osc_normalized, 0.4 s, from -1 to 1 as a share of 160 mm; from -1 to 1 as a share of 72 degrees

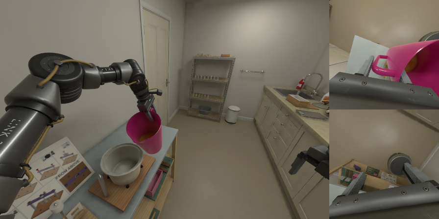R 432 -379 387, 0 0 -100, -92 -39 0, 110. L 714 198 416, 26 -25 -93, -96 6 -28, 56. Base. Head 11 27. Camera 142 18 756, 87 17 -45, 19 -98 0

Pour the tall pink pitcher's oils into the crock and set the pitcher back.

[0.000, 0.000, 0.000, 0.000, 0.000, 0.000, -1.00, 0.017, -0.134, -0.102, -0.021, -0.060, -0.272, 0.16, 0.000, 0.000, 0.000, 0.000, 0.000]
